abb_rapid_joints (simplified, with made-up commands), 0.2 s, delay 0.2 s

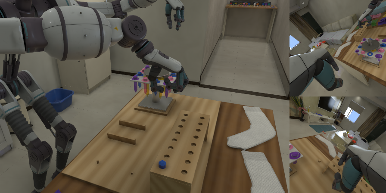R joints 125 38 -98 97 65 -56 51, 850 -61 214, 4 3 -100, 95 31 5, 16, tips 24 32 133, 25 84 136, 9 54 93. L joints 84 78 -32 105 90 -77 -2, 672 483 346, 1 0 -100, -91 42 -1, 17, tips 22 -32 153, 23 -85 155, 9 -54 93. Torso joints 411. Base. Camera 1095 -751 571, -39 80 -45, 90 44 -1
T_ROB_R: MoveAbsJ [124.7,38.2,-97.7,96.7,64.7,-55.7,50.7], v10, fine, tool0;
T_ROB_R: g_MoveTo 16.3;
T_ROB_R: Set_thumb [23.9,32.4,133.3];
T_ROB_R: Set_index [25.4,84.0,135.5];
T_ROB_R: Set_middle [8.9,54.4,92.7];
T_ROB_L: MoveAbsJ [83.5,78.4,-31.8,105.1,90.3,-76.5,-1.8], v10, fine, tool0;
T_ROB_L: g_MoveTo 17.4;
T_ROB_L: Set_thumb [21.6,-31.8,153.3];
T_ROB_L: Set_index [22.7,-85.0,155.3];
T_ROB_L: Set_middle [8.8,-54.2,92.5];
Set_torso [410.8];
Set_base [0.0,0.0,0.0];

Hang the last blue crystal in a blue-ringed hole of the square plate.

T_ROB_R: MoveAbsJ [124.6,41.4,-99.8,93.0,56.3,-67.4,72.5], v400, fine, tool0;
T_ROB_R: g_MoveTo 16.1;
T_ROB_R: Set_thumb [23.5,31.8,133.3];
T_ROB_R: Set_index [25.3,83.8,135.5];
T_ROB_R: Set_middle [8.9,54.4,92.9];
T_ROB_L: MoveAbsJ [83.5,78.3,-31.8,105.1,90.2,-76.6,-1.8], v10, fine, tool0;
T_ROB_L: g_MoveTo 16.8;
T_ROB_L: Set_thumb [21.7,-31.9,153.3];
T_ROB_L: Set_index [22.7,-84.9,155.2];
T_ROB_L: Set_middle [8.8,-54.3,92.7];
Set_base [0.1,0.0,0.0];
